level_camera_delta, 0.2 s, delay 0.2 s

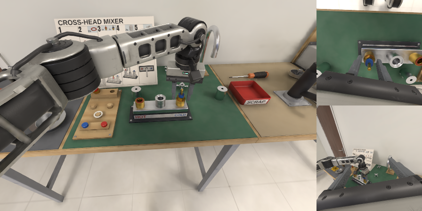R 312 11 218, -63 7 77, 77 -11 63, 110. L 83 315 377, 0 100 0, -99 0 13, 42. Base. Head -1 44. Camera 400, 0 69 72, 100 0 0

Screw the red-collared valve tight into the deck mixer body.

L500492500500501500500
